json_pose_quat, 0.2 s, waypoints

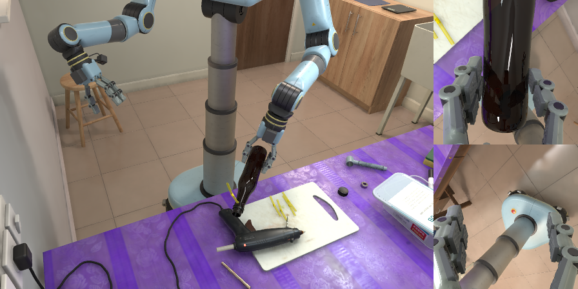R 504 -126 978, -5 51 -86, 24 -83 -50, 88. L 390 332 868, 26 -20 -94, 22 -94 26, 53. Camera 1115 600 1527, -69 -38 -61, -50 87 2
{"right": {"position": [0.504, -0.126, 0.978], "rotation": [0.264, -0.957, -0.123, -0.009], "gripper": 0.088}, "left": {"position": [0.390, 0.332, 0.868], "rotation": [0.120, 0.978, 0.127, 0.115], "gripper": 0.053}}

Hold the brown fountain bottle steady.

{"right": {"position": [0.498, -0.091, 0.972], "rotation": [0.362, -0.922, -0.132, -0.027], "gripper": 0.085}, "left": {"position": [0.404, 0.264, 0.873], "rotation": [0.200, 0.971, 0.056, 0.117], "gripper": 0.042}}
